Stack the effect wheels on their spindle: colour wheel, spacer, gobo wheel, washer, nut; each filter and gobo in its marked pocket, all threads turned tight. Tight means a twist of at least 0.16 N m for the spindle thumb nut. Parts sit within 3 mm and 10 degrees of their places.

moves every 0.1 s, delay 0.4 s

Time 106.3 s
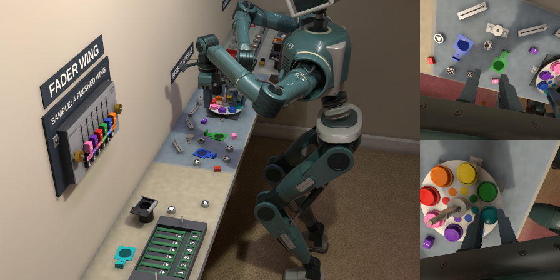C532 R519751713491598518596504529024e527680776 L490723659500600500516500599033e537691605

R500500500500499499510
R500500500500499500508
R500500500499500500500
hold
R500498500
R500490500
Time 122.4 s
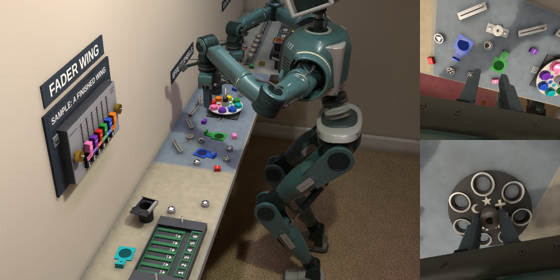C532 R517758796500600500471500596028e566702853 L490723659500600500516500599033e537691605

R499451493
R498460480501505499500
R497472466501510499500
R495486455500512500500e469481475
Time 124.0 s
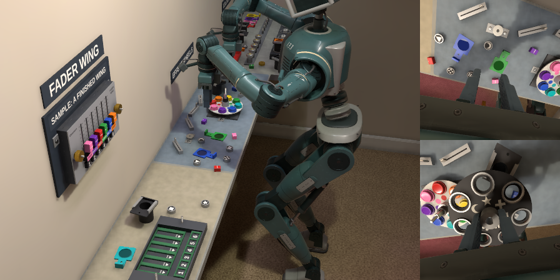C532 R512728743500600501517499599028e534679814 L490723659500600500516500599033e537691605

R500500500
R500500499
R499500492
R497500482
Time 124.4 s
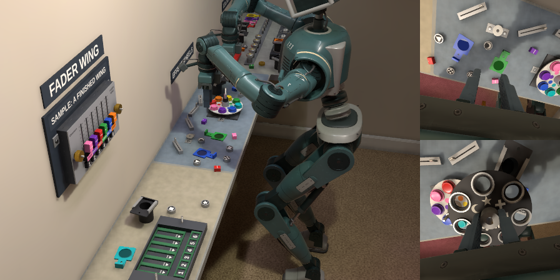C532 R511728740500600500519500598028e533679812 L490723659500600500516500599033e537691605

R495501473
R494501468
R494501466
R495502466
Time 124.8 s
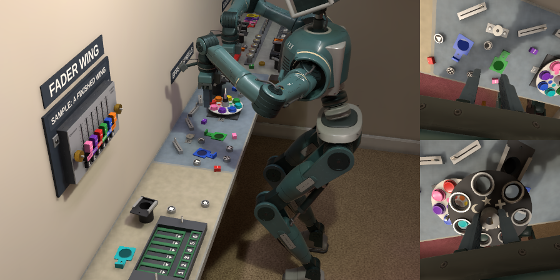C532 R511728737500600500519500598028e532678808 L490723659500600500516500599033e537691605

R496505471500501501500
R496510477
R497515488
R499519496
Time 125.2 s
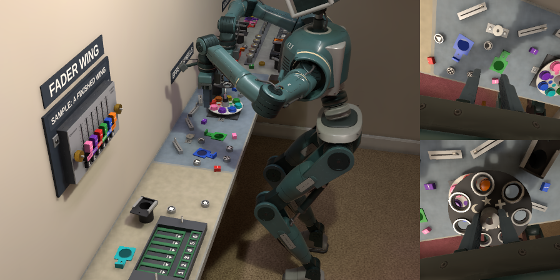C532 R508729723501600500519500598028e528679795 L490723659500600500516500599033e537691605

R500517500
R501514500
R500512500e499504501
R500512500e499504500
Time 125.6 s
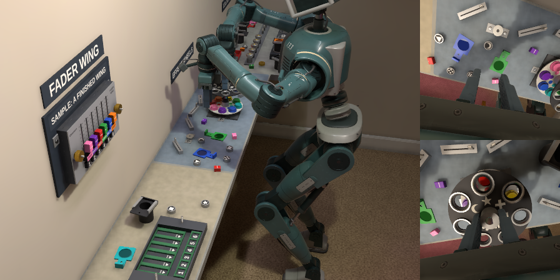C532 R507735717500600500520500598028e527682789 L490723659500600500516500599033e537691605

R500511500e499504500
R500509500e499504500
Re500501501
hold
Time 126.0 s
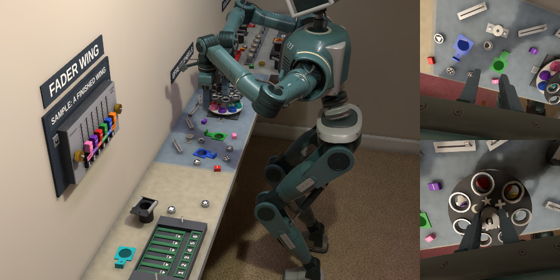C532 R507740717500600500520500598028e526684789 L490723659500600500516500599033e537691605

hold
R500500500500500500511
hold
hold
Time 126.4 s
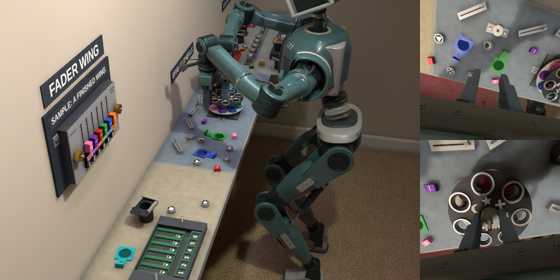C532 R507743717500600500520500598028e526685789 L490723659500600500516500599033e537691605

hold
R500495500
R500486500
R501475503500500500492
